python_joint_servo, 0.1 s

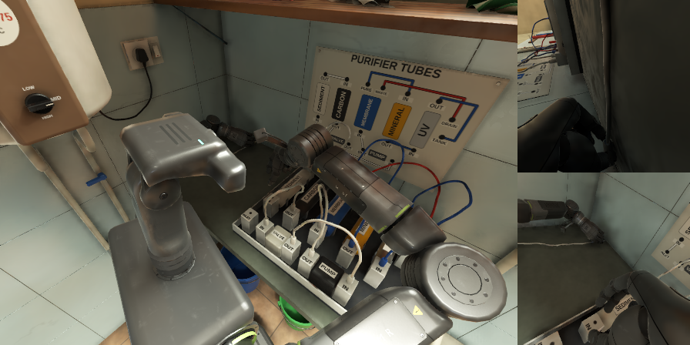R joints 116 13 -77 102 -80 63 -129, 347 148 1123, -25 21 -94, 63 77 0, 31, tips 16 24 124, 24 70 125, 6 70 125, -10 40 66, -21 39 60. L joints 71 71 -69 43 151 -66 -155, 569 601 911, 84 7 -54, -8 100 0, 3, tips 15 -34 125, 15 -60 127, 7 -44 74, -10 -40 66, -21 -39 59. Torso joints 238. Base. Camera 28 -249 1569, 43 63 -65, 82 -57 0
right.servo_j([2.019, 0.230, -1.350, 1.772, -1.400, 1.104, -2.257])
right.gripper.move(0.031)
right.move_thumb(0.016, 0.024, 0.124)
right.move_index(0.024, 0.070, 0.125)
right.move_middle(0.006, 0.070, 0.125)
right.move_ring(-0.010, 0.040, 0.066)
right.move_little(-0.021, 0.039, 0.060)
left.servo_j([1.235, 1.237, -1.200, 0.747, 2.638, -1.148, -2.706])
left.gripper.move(0.003)
left.move_thumb(0.015, -0.034, 0.125)
left.move_index(0.015, -0.060, 0.127)
left.move_middle(0.007, -0.044, 0.074)
left.move_ring(-0.010, -0.040, 0.066)
left.move_little(-0.021, -0.039, 0.059)
torso.move(0.238)
base.move(0.000, 0.000, 0.000)

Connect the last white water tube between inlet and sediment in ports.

right.servo_j([2.020, 0.229, -1.350, 1.770, -1.400, 1.104, -2.258])
right.gripper.move(0.030)
right.move_thumb(0.015, 0.023, 0.124)
right.move_middle(0.006, 0.069, 0.125)
right.move_ring(-0.010, 0.041, 0.066)
right.move_little(-0.021, 0.039, 0.059)
left.servo_j([1.236, 1.234, -1.202, 0.741, 2.634, -1.149, -2.706])
left.gripper.move(0.000)
left.move_thumb(0.017, -0.051, 0.118)
left.move_index(0.019, -0.040, 0.119)
left.move_middle(0.007, -0.044, 0.071)
left.move_ring(-0.010, -0.040, 0.063)
left.move_little(-0.021, -0.039, 0.057)
